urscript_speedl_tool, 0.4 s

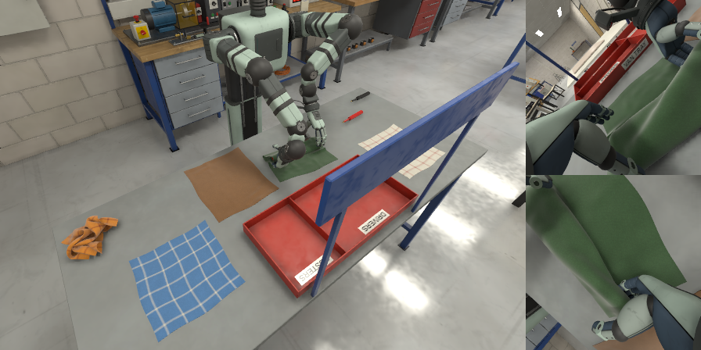R 43 724 827, -47 22 86, 12 97 -19, 40, tips 13 13 105, 18 65 105, 3 66 105, -10 66 102. L 201 718 911, -10 99 -6, -53 0 85, 81, tips 12 11 103, 17 -88 105, 4 -90 106, -11 -90 102. Base. Camera 770, -1 72 69, 100 1 0

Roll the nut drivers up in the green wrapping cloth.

speedl(in_tool([0.000, 0.000, 0.000, 0.00, 0.00, 0.00]), a=5) # right
rq_move(128) # right
set_thumb([0.000, 0.000, 0.000]) # right
set_index([0.000, 0.000, 0.000]) # right
set_middle([0.000, 0.000, 0.000]) # right
set_ring([0.000, 0.000, 0.000]) # right
speedl(in_tool([0.004, -0.001, 0.045, 0.00, -0.02, 0.06]), a=5) # left
rq_move(0) # left
set_thumb([0.000, 0.000, 0.000]) # left
set_index([0.000, 0.000, 0.000]) # left
set_middle([0.000, 0.000, 0.000]) # left
set_ring([0.000, 0.000, 0.000]) # left
set_base([0.000, 0.000, 0.000])
